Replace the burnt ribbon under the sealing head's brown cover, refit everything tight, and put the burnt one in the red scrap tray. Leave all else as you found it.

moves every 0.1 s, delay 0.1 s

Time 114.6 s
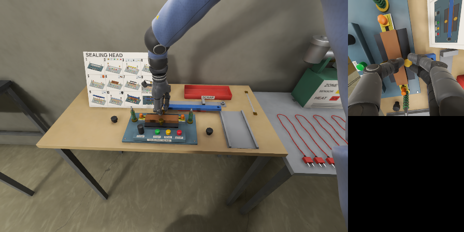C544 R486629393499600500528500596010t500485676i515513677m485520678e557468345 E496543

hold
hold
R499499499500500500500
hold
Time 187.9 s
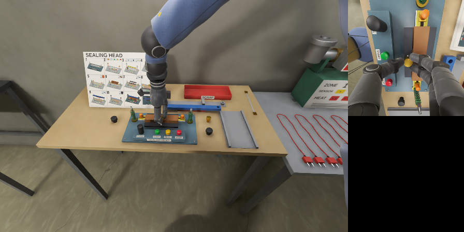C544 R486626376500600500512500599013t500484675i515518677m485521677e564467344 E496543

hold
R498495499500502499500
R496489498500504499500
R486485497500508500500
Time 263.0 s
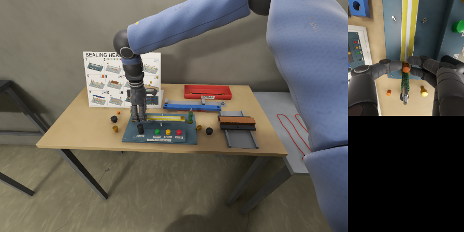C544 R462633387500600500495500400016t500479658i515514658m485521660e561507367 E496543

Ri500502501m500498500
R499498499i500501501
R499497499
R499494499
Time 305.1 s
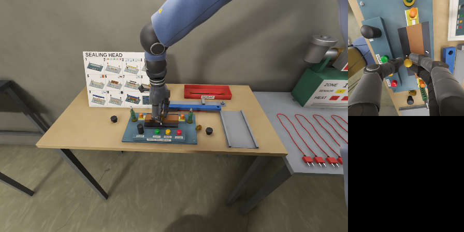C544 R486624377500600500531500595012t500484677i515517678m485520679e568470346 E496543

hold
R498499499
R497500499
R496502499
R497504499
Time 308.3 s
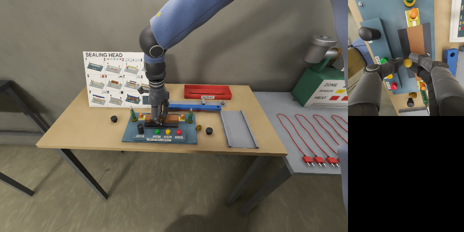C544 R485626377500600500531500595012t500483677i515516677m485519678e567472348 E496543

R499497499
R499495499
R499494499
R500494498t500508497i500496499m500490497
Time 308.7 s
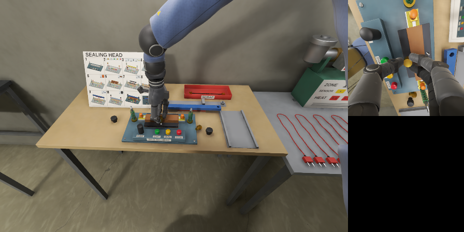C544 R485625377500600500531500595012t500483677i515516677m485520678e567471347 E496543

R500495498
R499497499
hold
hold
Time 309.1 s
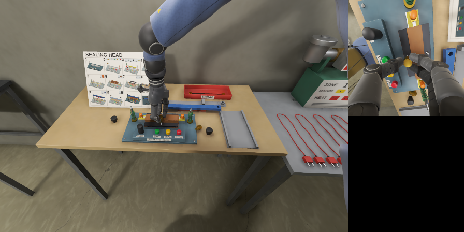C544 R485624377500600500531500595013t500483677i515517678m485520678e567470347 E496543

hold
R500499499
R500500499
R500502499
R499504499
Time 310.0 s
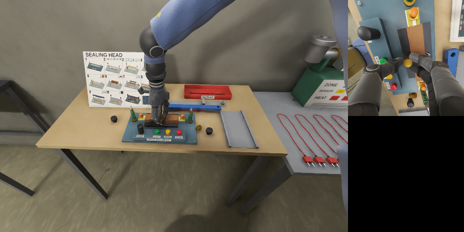C544 R485627377500600499531501595013t500483677i515517678m485520678e567472348 E496543

R499502499
R499502499
R499502499
R499499499t500509497i500495499
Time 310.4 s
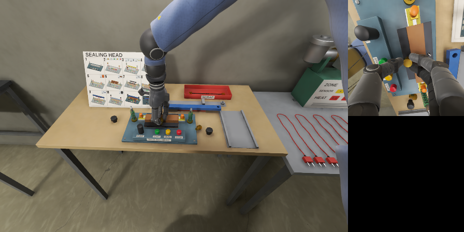C544 R485629377500600500531500595013t500483677i515517678m485520678e567473349 E496543

Rt500510496i500494498m500489496
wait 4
R499499499500505500500
R499499500500511500500
R498499500500520500500e513517511
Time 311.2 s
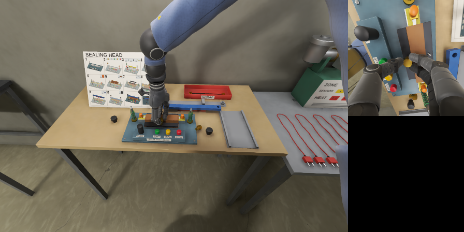C544 R485629377500600500534500594012t500483677i515516678m485519678e567473349 E496543

R498498500500530500500e520526516
R498498500500540500500
R498499500500546500500t500512496i500494498m500488496
R498498500500549499500
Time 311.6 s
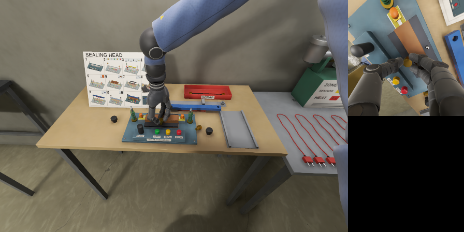C544 R485629377500600499568501573012t500483677i515516677m485519678e573481353 E496543

R498498500500550499500e508516508
R498499500500551500500
R498498500501551500500
R499498500500550500500e507515507
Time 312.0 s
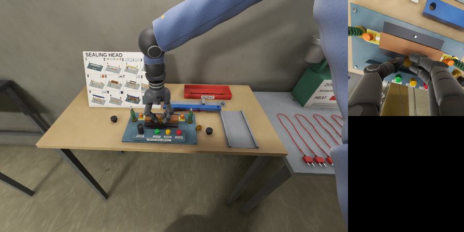C544 R485628378500600500600500509012t500484677i515517678m485520678e577487356 E496543

R499499499500550500500
R499498499500550500500
R499498499500551500500e506516506
R498498499500550500500
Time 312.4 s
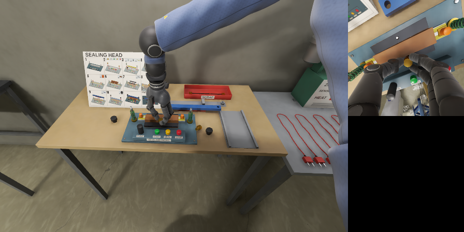C544 R485629379500600500580500440012t500484677i515517678m485520678e581494359 E496543

R498498499500550500500
R498498499500550500500e506515506
R498498498500549500500
R498498498500547500500e501505502
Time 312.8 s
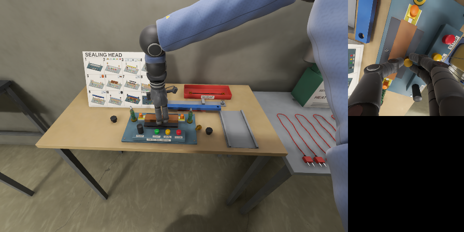C544 R485629379500600500520500402012t500484677i515517678m485520678e583499361 E496543

R497498498499547500500e501504501
R497498498500549500500
R497498499500550500500e506514505
R497498499500550500500
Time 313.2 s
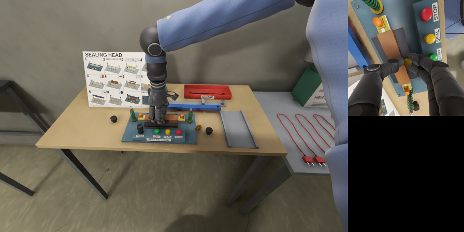C544 R486628379500600500452500412012t500483677i515516678m485519678e585502362 E496543

R497498499500550500500e505513504
R497498499500551501500
R496498499500551501500e506512503
R497498499500550500500
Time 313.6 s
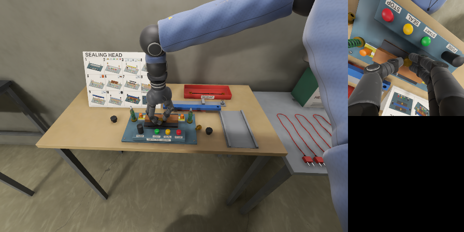C544 R486628378500600500406500467012t500483677i515516678m485518678e587507364 E496543

R496498499500550500500
R496498500500551500500e505514504
R497498500500551500500e504512503
R497498500501547500500e501501500
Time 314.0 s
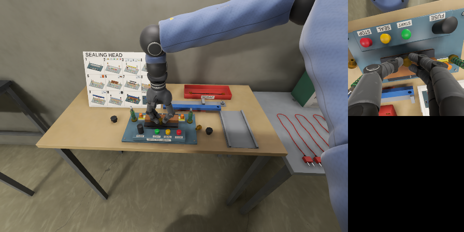C544 R486629377500600499408501538012t500482678i515515678m485518678e588512365 E496543

R497498500501539500500e496483495
R497498500501530500500t500514495m500491497e496482495
R497498500500521500500
R498498500500513501500
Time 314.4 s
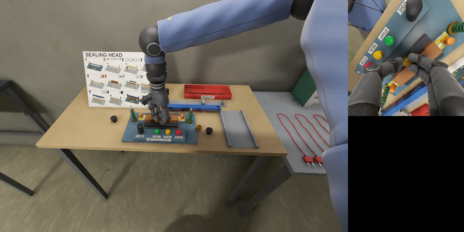C544 R486629377501600500444500583012t500482678i515515677m485518678e587508364 E496543

hold
hold
R499499499500500500500
hold
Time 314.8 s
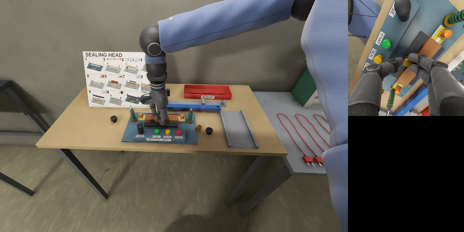C544 R486629377500600499454500589012t500482678i515515678m485518678e587509364 E496543

hold
hold
R499499499500500500500
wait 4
R499498500501497500500t500507497i500497499m500495498
R498498501501494500500t500499500i500499500m500499500
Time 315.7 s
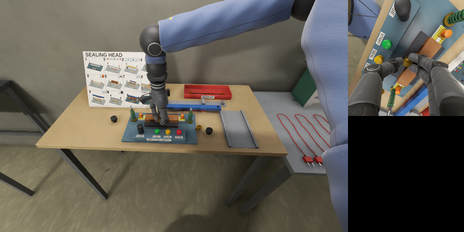C544 R486629377500600499455501589012t500483677i515516678m485518678e588509364 E496543

R498498501501487500500t500499500i500502500m500502500
R499498501500478500500t500498500i500503500m500503500
R500499500500466500500t500498499i500505500m500505500e499493498
R500499500500456500500t500495499i500505500m500505500
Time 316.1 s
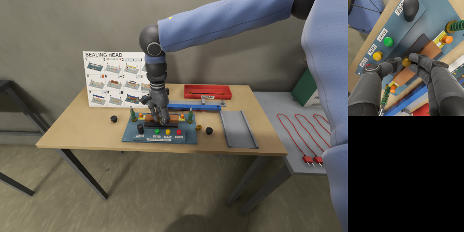C544 R486628377500600500439500579017t500479678i515517678m485520678e587508364 E496543

R500499500500451500500t500496499m500502500e497489496
R500499501500451500500
R499498501501451500500t500500499m500499500e497489496
R499498500500450500500
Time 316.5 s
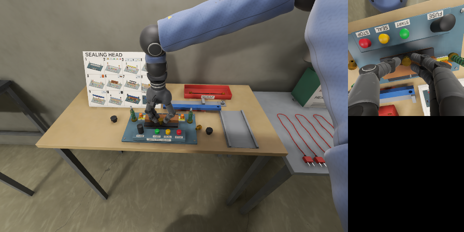C544 R486628378500600500403500524026t500475677i515522678m485524678e586503362 E496543

R499498500500450500500t500501500e495488496
R498500500500451500500
R498499500500451500500e494488496
R498499500500451500500
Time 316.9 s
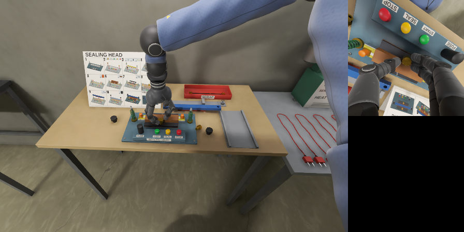C544 R486628378500600500411500454025t500475677i515522678m485523678e583498361 E496543

R498498500501450501500e494487495
R498499499500449501500
R498498499500449500500
R498500499500449500500e490488495
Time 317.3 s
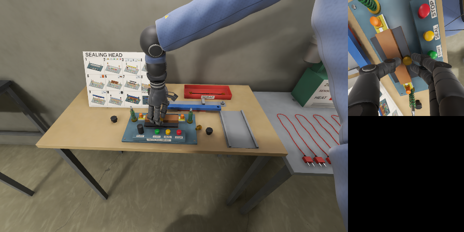C544 R485628379500600500464500407025t500476677i515522678m485523678e581492359 E496543

R497499499501449500500
R498498498501448500500e490486493
R498498498500448500500
R498498498500448500500e491487494
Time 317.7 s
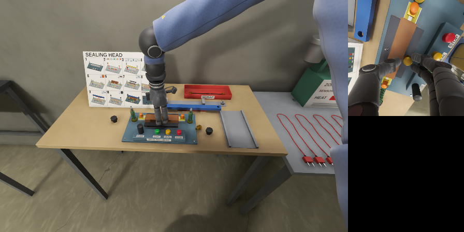C544 R485628379500600500537500407025t500476677i515522678m485523678e576486356 E496543

R499499498500449500500e490486493
R499499498500448501500
R499499497500448500500e490487493
R499499497500448500500
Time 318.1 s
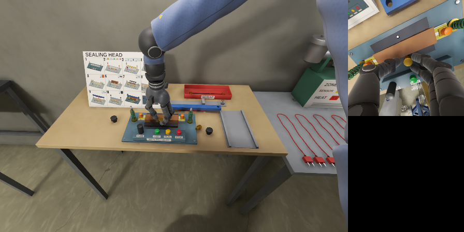C544 R485628378500600500591500458025t500476677i515523678m485523678e572480353 E496543

R499499497500449500500e487486492
R499499498500449501500
R500498498500449501500e489486491
R501499498500448500500
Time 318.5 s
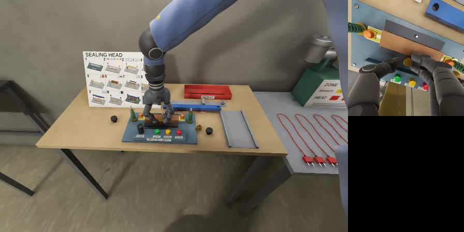C544 R484628378500600500595500532025t500476677i515522678m485523678e567473349 E496543

R500498498500448500500
R500499498500451500500
R501499499500458500500e508507505
R500499499500467500500e520519513
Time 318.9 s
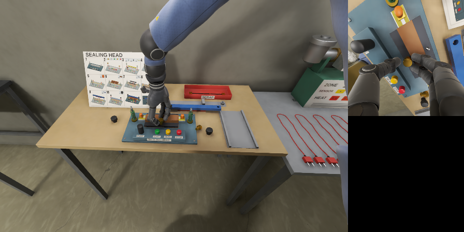C544 R485629377500600500548500588025t500476677i515522678m485523678e561468345 E496543

R501500499500478501500
R500499499500487500500
R498498498500494500500
hold
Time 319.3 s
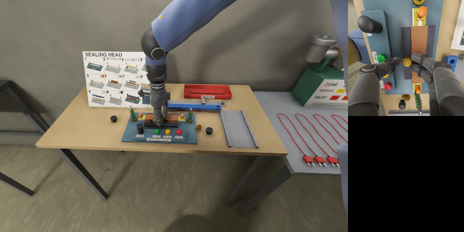C544 R485628377500600500514500599024t500476677i515522678m485522678e566471347 E496543

hold
hold
hold
R499499499500501499500t500502500i500499500m500498500
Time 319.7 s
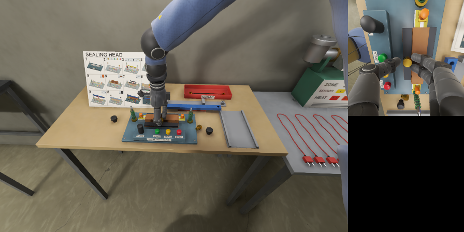C544 R485628377499600500513501599025t500476677i515522678m485522678e566471347 E496543

R499499499500502499500t500506500i500496500m500495500
R499499499501504500500i500496500m500495500
R499499499501508500500t500506500i500496500m500495500
R499499499500516500500t500501500i500496501m500500499
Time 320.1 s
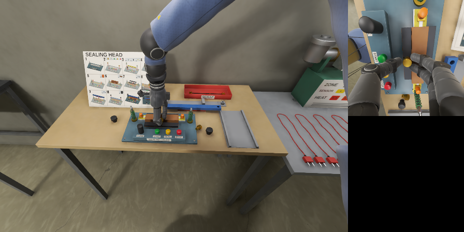C544 R485628377500600500516500599018t500480677i515520678m485520679e566472348 E496543

R498499499500525500500i500496500
R497499499500537500500t500504499i500499500m500496499
R498499499500546500500t500509497i500497498m500491498
R498499500500550500500t500512495i500495497m500488497
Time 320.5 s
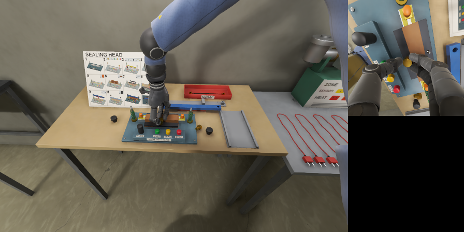C544 R485628377500600500549500587015t500481677i515517678m485521678e569475350 E496543

R498499500500551500500t500512495i500493497m500487496e509516510
R498498500500551500500
R498498500500551499500
R499498499500551499500e509516508
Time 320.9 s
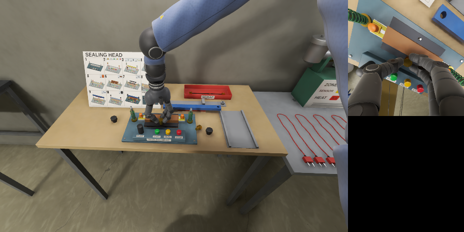C544 R484629378500600500595500531012t500483676i515516678m485520679e573482353 E496543

R498498499500551500500
R499498499500551500500e510516508
R499498499500551500500
R498498499500551500500e508515507
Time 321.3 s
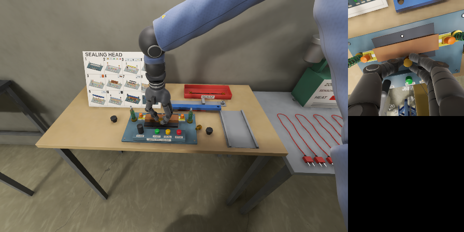C544 R485628378500600500591500459012t500483676i515516678m485519679e577488356 E496543

R498498499500551500500
R498498498500551500500
R498498498500551500500e507516506
R498498498500551500500
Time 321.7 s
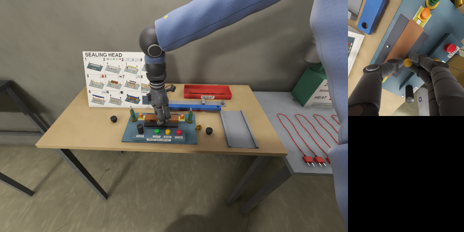C544 R485629379500600500539500408012t500483676i515516678m485519678e581494359 E496543

R497498498500551500500
R497497498500551500500e506515506
R497497499500551500500
R497498499500551500500e505513505
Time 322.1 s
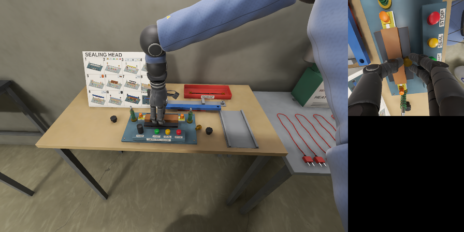C544 R486629379500600500466500406012t500483676i515516678m485518678e584500361 E496543

R497497499500551500500
R497497499500550500500
R496497499500550500500e505514504
R497497499500549500500e505511503
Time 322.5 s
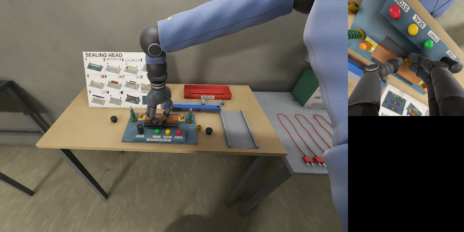C544 R486629378500600500412500453012t500482677i515516677m485518678e586506364 E496543

R497497499500549501500
R497497500500549500500e505514504
R497497500500549500500e503511503
R496497499501549500500
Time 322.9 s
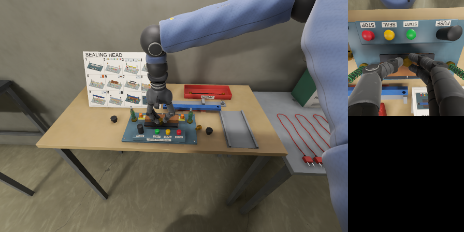C544 R486629378500600499403500522012t500482677i515515677m485517678e588511365 E496543

R497497499501546500500e501501500
R497497500500539500500e498489497
R497497500500530500500
R498497500500520500500e501500500
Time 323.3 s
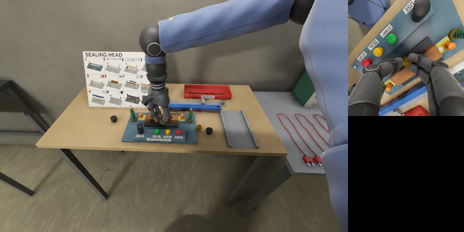C544 R486629377500600500436500577012t500482677i515515677m485517678e588511365 E496543

R498497500500512501500
hold
R498497500501501500500
hold
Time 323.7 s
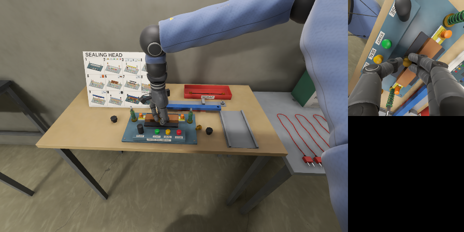C544 R486629377500600499453500588012t500482677i515515677m485517678e588511365 E496543

hold
R499499499500500500500
hold
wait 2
R499498500500498500500t500508497i500497499m500494498e500497499
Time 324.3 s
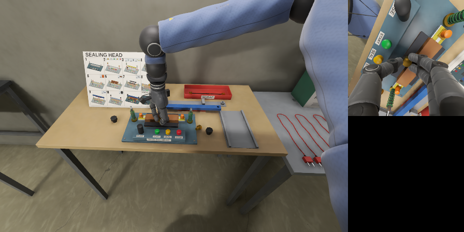C544 R486629377500600500454500589012t500482677i515515677m485518678e588511365 E496543

R498497500500494500500t500502500i500499500m500499500e497487496
R498497500500487500500t500499500i500501500m500501500e495481494
R499498500500478500500t500498500i500503500m500503500
R500498501500466500500t500497499i500504500m500504500e498488496
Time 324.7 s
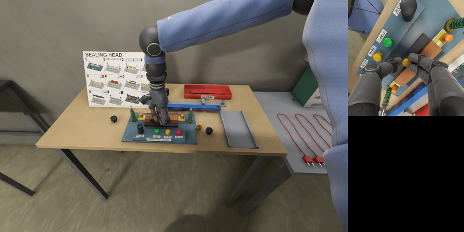C544 R486628377500600500443500582016t500479678i515516678m485519679e586506364 E496543

R500499501500457500500t500497499i500504500m500504500
R500499500500453500500i500503500e497489496
R499499500500454500500t500498500e500497499
R499498500500453500500t500499500
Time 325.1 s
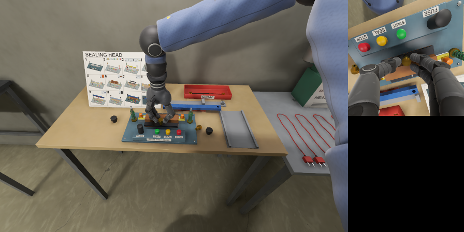C544 R486628378500600500406500534023t500476677i515520677m485523679e585501362 E496543

R499499500500452500500i500502501
R499499500500451500500e497491497
R499499500500451500500
R498498500500451500500i500501500e495487495
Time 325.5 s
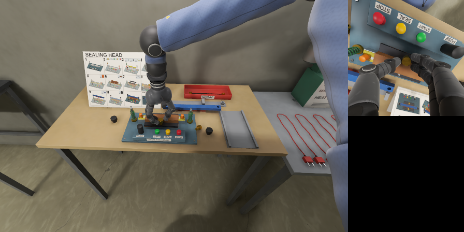C544 R486629378500600500406500465024t500475677i515522678m485523679e583498361 E496543

R498499500500451500500
R498499500500451501500t500501500e493487495
R498499500500450501500
R498498499501449500500
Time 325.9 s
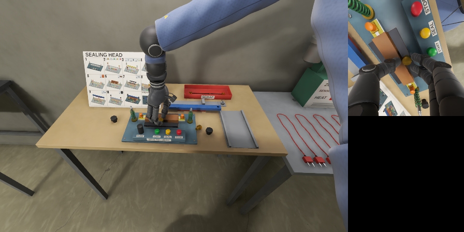C544 R485629379500600499453499412024t500476677i515522678m485523679e580493359 E496543

R498499499501449500500e491487494
R498499499500449500500
R497499498500448500500e490487494
R498498498500448500500
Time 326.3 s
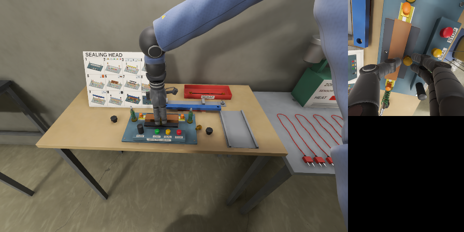C544 R485629379500600500525500403024t500476677i515523678m485523679e576486356 E496543

R499498498500449500500e490486493
R498499498500448501500
R498499497500448501500e489487493
R499499497500448500500
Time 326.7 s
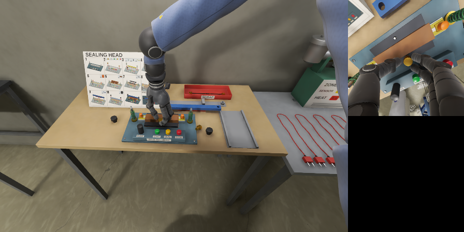C544 R484629378500600500585500447024t500477677i515523678m485523679e572480353 E496543

R499498497501449500500e488486492
R499499497500449500500
R500498498500448500500e488487491
R500499498500448501500
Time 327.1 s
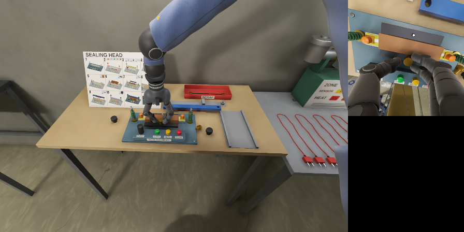C544 R484629378500600500598500519024t500476677i515523678m485523679e567474349 E496543

R500499498500448501500e487487491
R501499498500449500500
R500498498500450500500
R500499498500457500500e504505503
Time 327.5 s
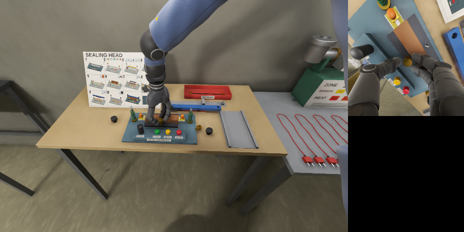C544 R485629377500600500559500581024t500476677i515523678m485523679e561468345 E496543

R501499499500466500500e514513509
R501500500500476500500
R499499499500484500500
R498498498500492500500
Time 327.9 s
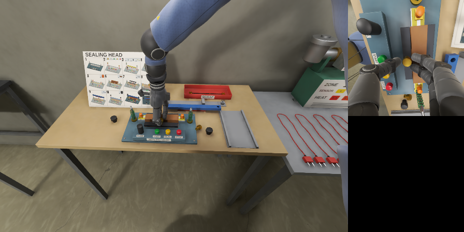C544 R485628377500600500517500599024t500476677i515523678m485522678e562469345 E496543

hold
hold
hold
hold
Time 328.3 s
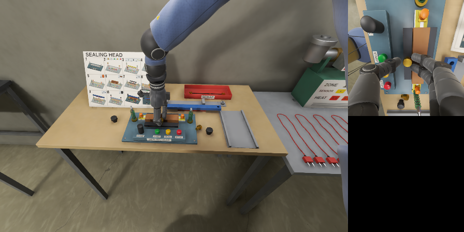C544 R485628377500600500513500599024t500476677i515523678m485523678e562468345 E496543

R499499499500501500500t500504500i500496500m500495500
R499499499500502500500t500505500i500495500m500494500
R499499499500505500500t500505500i500495500m500494500
R499499499500508500500t500505500i500495500m500499499
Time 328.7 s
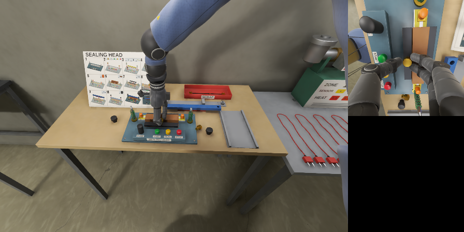C544 R485628377500600500515500599017t500480677i515519678m485520679e563468345 E496543

R498499499500516500500t500500499i500495500m500500499e514517512
R498499499501525500500t500502499i500498499m500496498e519523516
R498499500500537500500t500506498i500496498m500491498
R498499499500546499500t500511496i500494497m500488497
